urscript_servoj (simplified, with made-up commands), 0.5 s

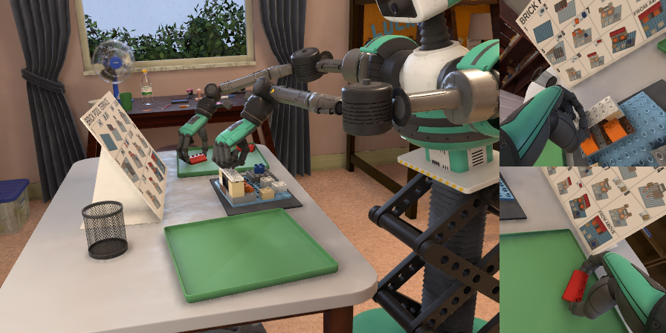R joints 109 70 -115 60 131 -48 -52, 588 -525 26, -1 0 -100, 90 43 -1, 58, tips 15 10 125, 23 82 125, 6 82 125, -10 43 56, -22 42 51. L joints 99 -3 -90 76 50 -84 82, 560 -151 86, 0 1 -100, -100 -3 0, 0, tips 18 -39 107, 20 -52 108, 6 -43 74, -10 -40 66, -21 -39 60. Torso joints 172. Base. Camera 830 967 459, -26 -92 -30, -96 29 -4
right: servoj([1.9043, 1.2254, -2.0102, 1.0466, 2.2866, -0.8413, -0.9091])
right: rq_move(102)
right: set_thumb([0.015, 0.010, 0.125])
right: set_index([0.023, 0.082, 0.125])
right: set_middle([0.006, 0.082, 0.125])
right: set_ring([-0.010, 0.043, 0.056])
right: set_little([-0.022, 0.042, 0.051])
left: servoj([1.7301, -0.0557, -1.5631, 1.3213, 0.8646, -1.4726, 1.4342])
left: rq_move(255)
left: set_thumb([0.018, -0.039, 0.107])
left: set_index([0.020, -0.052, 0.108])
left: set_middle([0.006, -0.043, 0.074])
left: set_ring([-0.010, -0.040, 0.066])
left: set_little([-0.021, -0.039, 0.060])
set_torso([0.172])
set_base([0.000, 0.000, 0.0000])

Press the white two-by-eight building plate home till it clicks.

right: servoj([1.8974, 1.2172, -2.0085, 1.0338, 2.2947, -0.8431, -0.9153])
right: rq_move(142)
right: set_thumb([0.016, 0.031, 0.121])
right: set_index([0.022, 0.071, 0.124])
right: set_middle([0.006, 0.071, 0.123])
right: set_ring([-0.011, 0.043, 0.056])
right: set_little([-0.021, 0.041, 0.052])
left: servoj([1.6916, -0.0598, -1.5878, 1.3123, 0.8332, -1.4469, 1.4501])
left: set_thumb([0.018, -0.043, 0.104])
left: set_index([0.020, -0.047, 0.106])
left: set_middle([0.006, -0.043, 0.072])
left: set_ring([-0.010, -0.040, 0.063])
left: set_little([-0.021, -0.039, 0.058])
set_base([0.000, 0.000, -0.0001])
